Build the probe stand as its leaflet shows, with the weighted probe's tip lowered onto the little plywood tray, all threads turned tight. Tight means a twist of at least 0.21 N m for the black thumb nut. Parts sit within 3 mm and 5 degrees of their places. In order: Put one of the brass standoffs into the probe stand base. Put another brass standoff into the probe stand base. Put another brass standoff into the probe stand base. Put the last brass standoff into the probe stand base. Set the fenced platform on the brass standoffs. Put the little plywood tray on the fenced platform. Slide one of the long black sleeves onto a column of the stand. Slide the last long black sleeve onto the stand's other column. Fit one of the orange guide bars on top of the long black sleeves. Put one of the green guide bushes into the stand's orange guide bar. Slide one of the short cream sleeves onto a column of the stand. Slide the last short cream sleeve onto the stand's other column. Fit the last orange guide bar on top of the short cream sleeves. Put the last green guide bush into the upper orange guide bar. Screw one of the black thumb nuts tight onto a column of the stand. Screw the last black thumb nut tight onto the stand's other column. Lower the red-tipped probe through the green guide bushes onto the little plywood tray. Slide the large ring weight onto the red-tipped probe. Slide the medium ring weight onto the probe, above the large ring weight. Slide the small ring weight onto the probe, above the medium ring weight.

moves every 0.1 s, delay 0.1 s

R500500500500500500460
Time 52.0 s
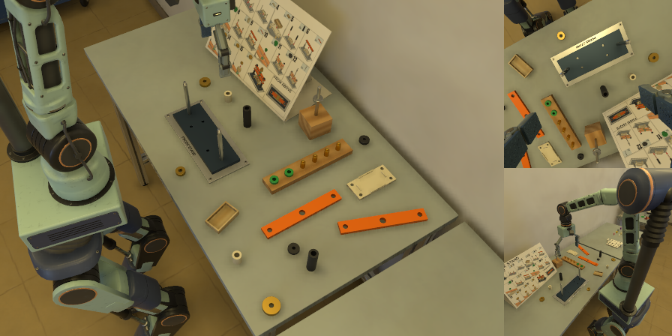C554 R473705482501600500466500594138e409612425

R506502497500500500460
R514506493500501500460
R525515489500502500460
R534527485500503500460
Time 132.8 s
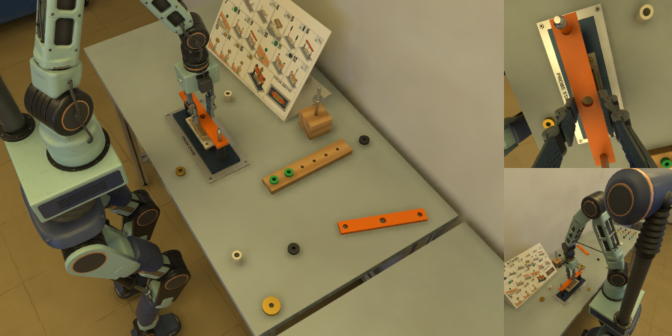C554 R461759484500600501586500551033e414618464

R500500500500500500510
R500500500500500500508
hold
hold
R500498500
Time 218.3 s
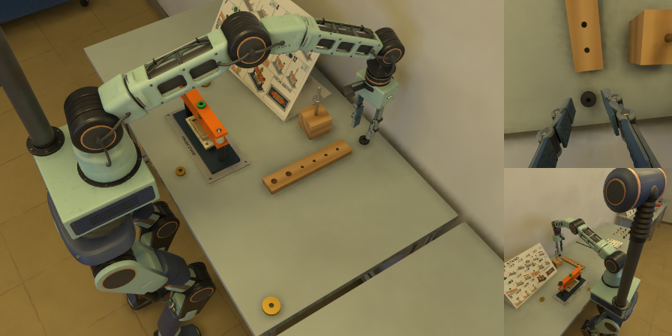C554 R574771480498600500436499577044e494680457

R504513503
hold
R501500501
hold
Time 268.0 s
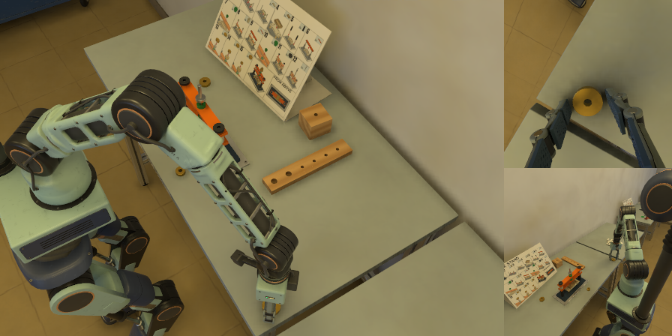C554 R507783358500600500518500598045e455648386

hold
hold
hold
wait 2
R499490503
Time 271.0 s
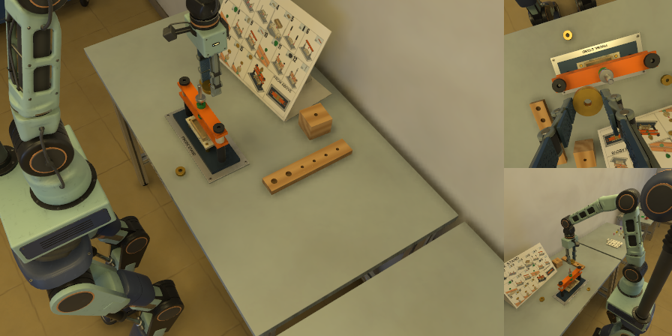C554 R468723483500600499448501586042e411616429

R497511511
R500509503
R500503501
hold
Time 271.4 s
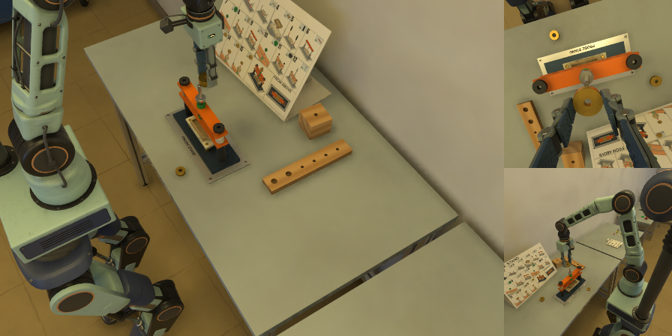C554 R466726488500600500449500586042e413617430

hold
R495500497
R489499495
R487499495
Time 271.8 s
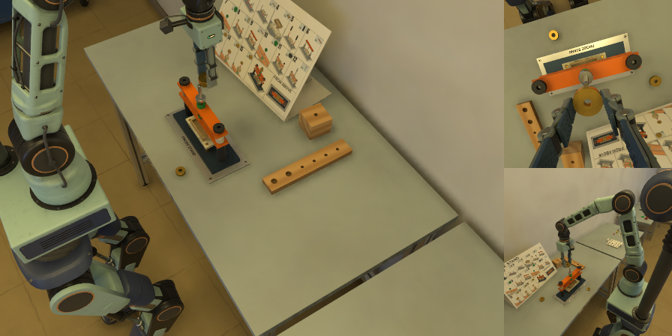C554 R465726487500600500449500586042e411616429

R490500496
R494503497
R497503499
R499505500
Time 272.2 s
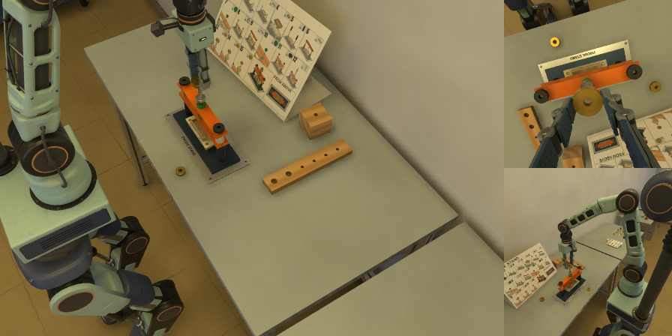C554 R461726486500600500449500586042e409615428

R500508500
R500509499
R499509498
R499512498
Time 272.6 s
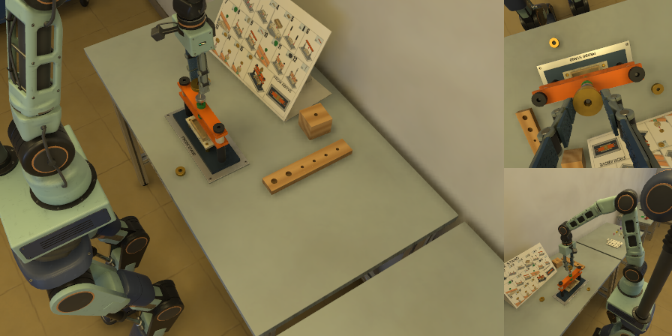C554 R461730485500600500449500586042e410616429

R499516498
R499517499
R499514500
R499508499
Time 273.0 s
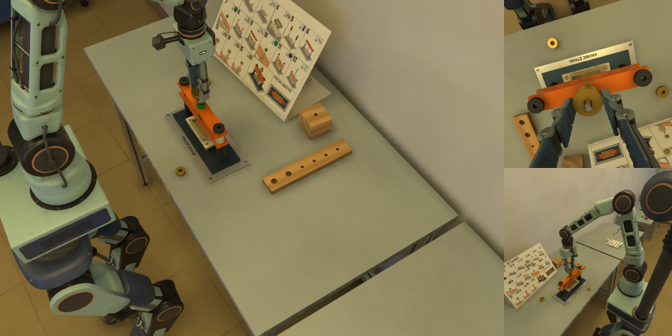C554 R461737485500600500449500586042e413617431

R500503498
R500501499
R500502500
hold
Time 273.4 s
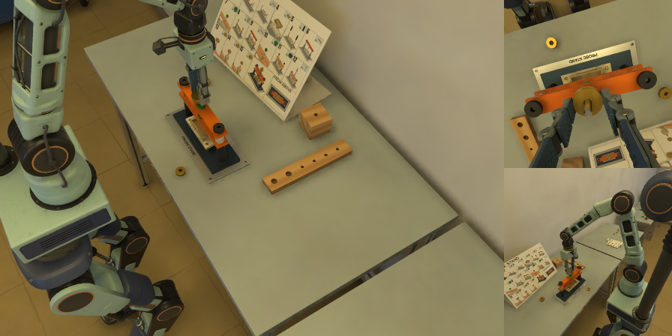C554 R460738485500600500449500586042e413617431

hold
R500501499500500500510
hold
hold
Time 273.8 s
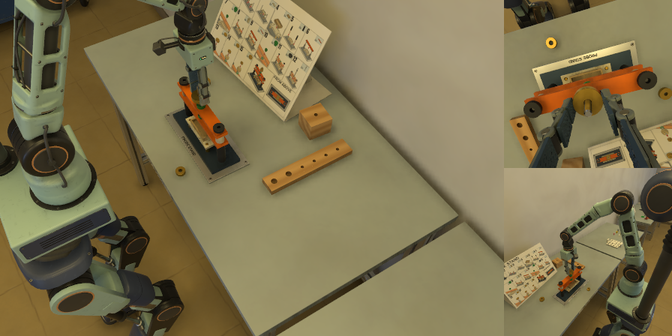C554 R460739484500600500449500586049e413617431

hold
R500498501
R500490501
R500480502
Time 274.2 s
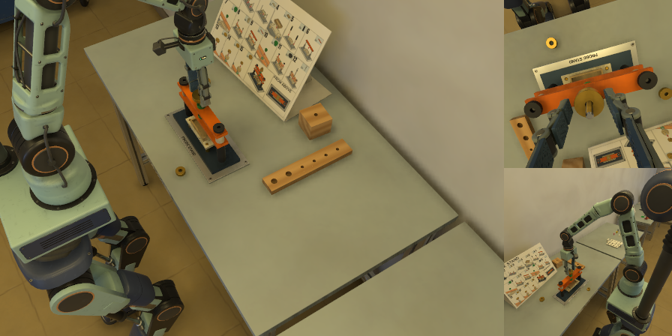C554 R460737485500600500449500586052e413617431

R500469508
R499465516500500500497
R498476530
R498494542
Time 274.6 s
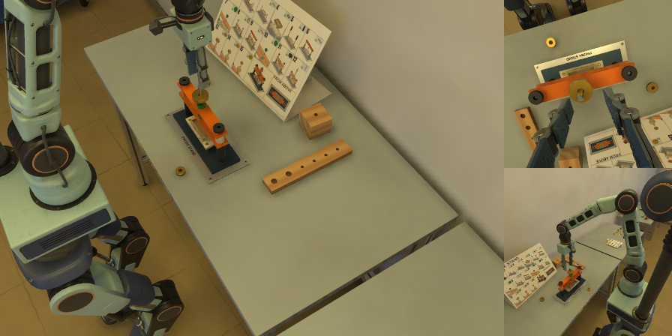C554 R460724492501600501449500586049e410616430

R498516546
R498531542500501500500
R498539540e526522532
R498543540
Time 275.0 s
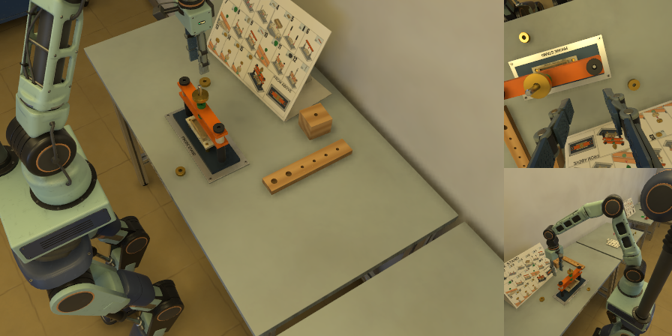C554 R459735511500600499449501586049e420624444

R498545540501501500500
R497545540
R498545540
R498545539
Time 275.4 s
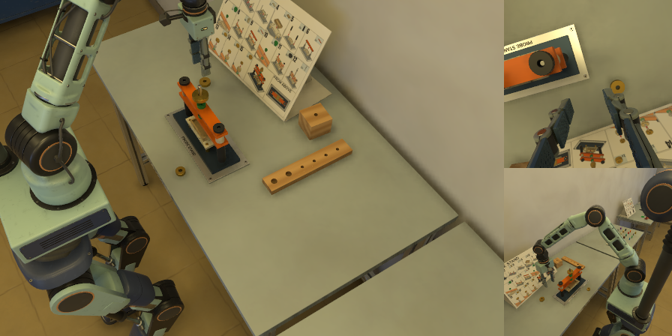C554 R458752526499600499450500587049e427634457

R498544536
R498542530
R499534519
R501524509
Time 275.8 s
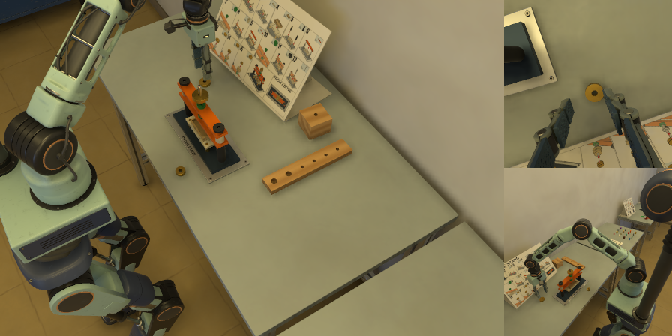C554 R457772541499600499450500587049e431652474

R501513503
hold
hold
hold
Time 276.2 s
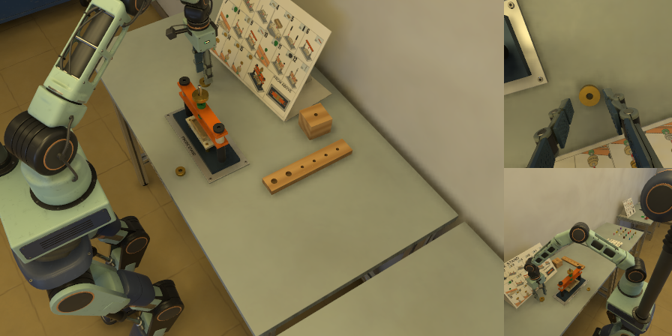C554 R457775542500600500450500587049e432654475

R501508501
R501515502
R500517502
R500514501
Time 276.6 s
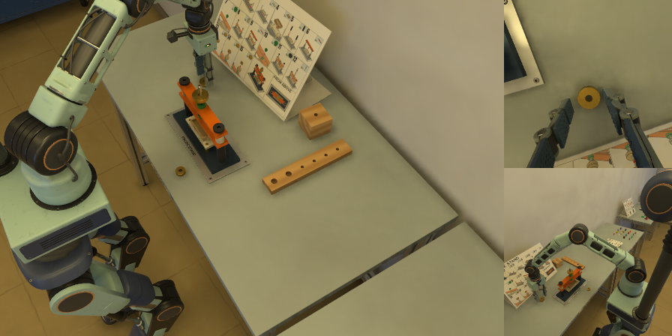C554 R457780542500600500450500587049e432658477

R500509501
hold
hold
R500500499500500500477
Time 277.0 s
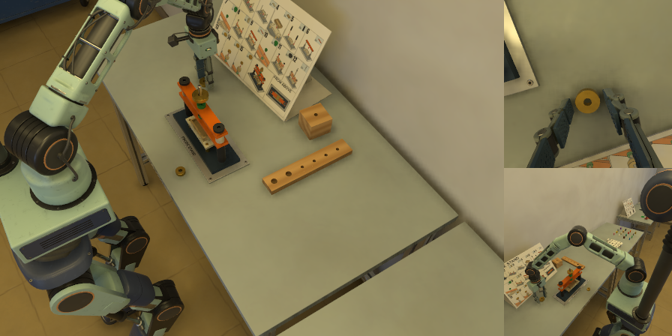C554 R457782543500600500450500587049e433659477

hold
R500500500
hold
hold
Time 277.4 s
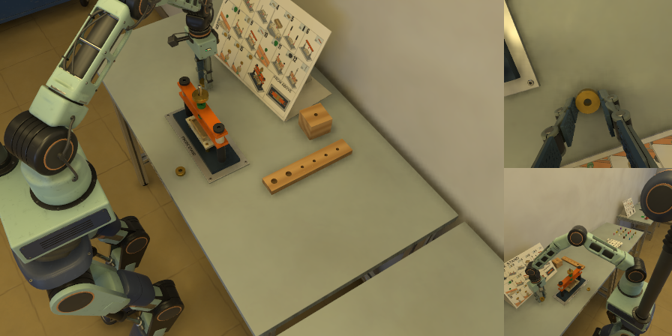C554 R457782543500600500450500587035e433659477

hold
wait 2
R500490496
R501480491
R503468481
